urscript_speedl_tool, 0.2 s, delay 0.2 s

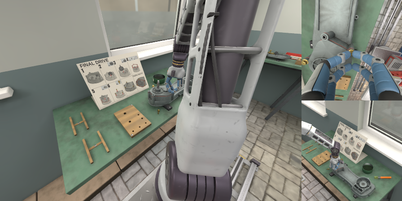R 136 363 533, -5 100 -7, 81 0 -58, 2, tips 18 -9 145, 18 9 144, -18 7 144, -18 -6 144. Base. Head -39 40. Camera 490, 0 64 77, 100 0 0

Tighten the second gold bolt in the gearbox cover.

speedl(in_tool([0.000, 0.000, 0.000, 0.00, 0.00, 0.00]), a=5)
rq_move(217)
set_thumb([0.001, -0.014, 0.002])
set_index([0.000, 0.017, 0.004])
set_middle([0.000, 0.008, 0.003])
set_ring([0.000, -0.009, 0.003])
set_base([0.000, 0.000, 0.00])
set_head([0.00, 0.00])
